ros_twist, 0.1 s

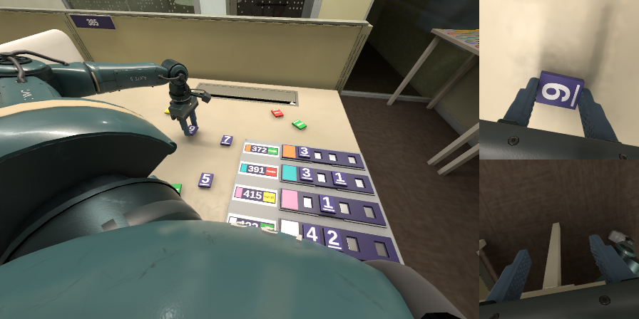R 551 -296 111, 1 -1 -100, -85 -53 0, 72. L 347 543 34, 1 -1 -100, -91 -41 -1, 48. Base. Head 42 49. Camera 87 52 459, 48 44 -76, 67 -74 0

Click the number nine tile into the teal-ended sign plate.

right_twist: {linear: {x: 0.000, y: 0.000, z: 0.000}, angular: {x: 0.00, y: 0.00, z: 0.00}}
right_gripper: {position: 0.072}
left_twist: {linear: {x: 0.108, y: -0.080, z: 0.135}, angular: {x: 0.00, y: 0.00, z: 0.00}}
left_gripper: {position: 0.038}
cmd_vel: {linear: {x: 0.000, y: 0.000}, angular: {z: 0.00}}
head: {pan: 0.00, tilt: 0.00}
